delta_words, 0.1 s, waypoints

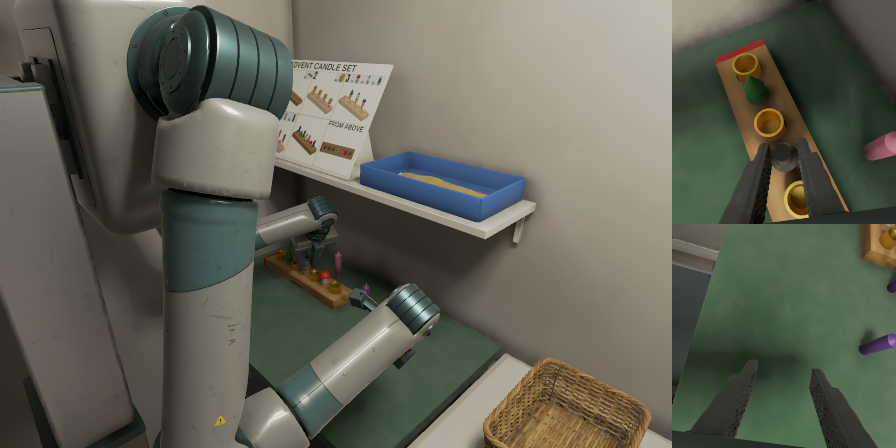R 65 609 649, -18 87 47, 72 -21 66, 59. L -97 644 1133, -22 87 45, 90 0 44, 28. Base. Camera 705, 0 41 91, 100 0 0

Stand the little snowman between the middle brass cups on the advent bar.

R right 0 L down 6 tipaway 0 close 10 B499500500
